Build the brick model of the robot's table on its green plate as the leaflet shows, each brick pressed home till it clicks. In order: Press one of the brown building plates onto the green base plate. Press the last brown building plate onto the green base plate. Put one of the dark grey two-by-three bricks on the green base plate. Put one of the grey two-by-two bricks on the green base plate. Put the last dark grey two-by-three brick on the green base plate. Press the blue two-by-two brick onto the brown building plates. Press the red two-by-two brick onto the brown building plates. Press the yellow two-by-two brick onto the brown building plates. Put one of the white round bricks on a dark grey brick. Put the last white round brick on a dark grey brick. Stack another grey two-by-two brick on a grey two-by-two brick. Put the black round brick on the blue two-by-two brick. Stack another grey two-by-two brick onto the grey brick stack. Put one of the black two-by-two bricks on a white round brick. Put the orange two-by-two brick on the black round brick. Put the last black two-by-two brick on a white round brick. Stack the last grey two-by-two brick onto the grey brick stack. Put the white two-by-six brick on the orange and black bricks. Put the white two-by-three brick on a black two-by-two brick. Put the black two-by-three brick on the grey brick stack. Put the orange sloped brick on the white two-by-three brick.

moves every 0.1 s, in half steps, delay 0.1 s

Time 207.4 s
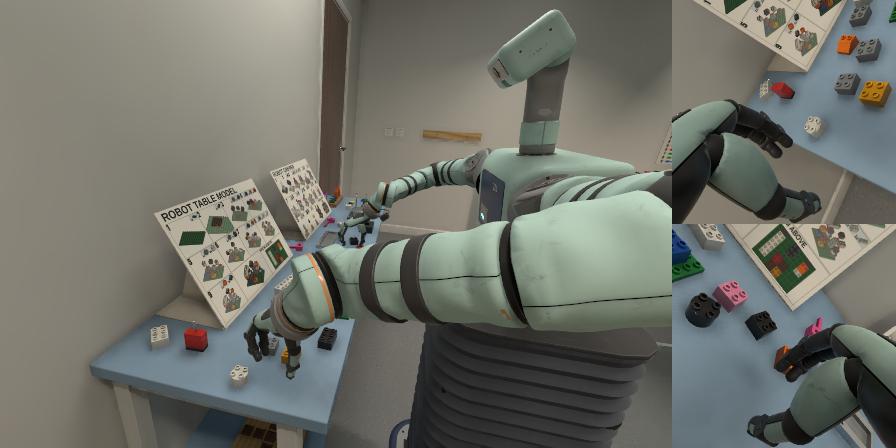C519 R522603500500600499401500511046t513510604i517568605m503569605e603545544 L483586343500600501579501439046t513490604i518431605m503432605e554511287

R532500559
R522506539
R514510522
R508508509
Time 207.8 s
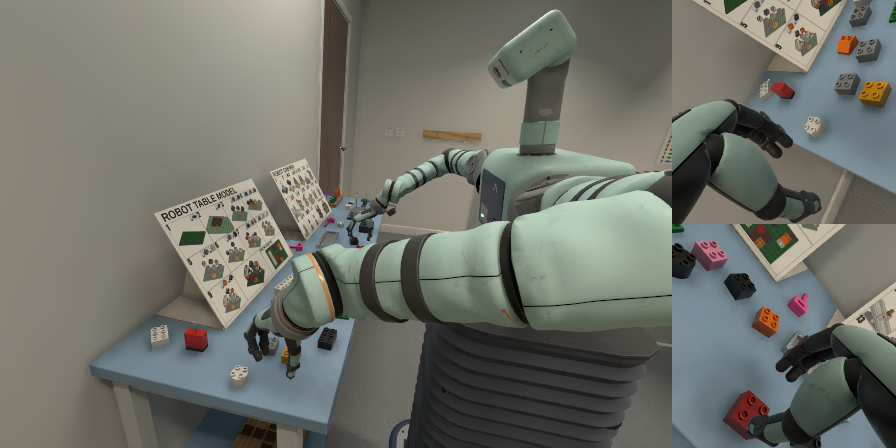C519 R529603513500600500401500511046t513510604i517568605m503569605e613534546 L483586343500600501579501439046t513490604i518431605m503432605e554511287

R504502502
hold
hold
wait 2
R500498497
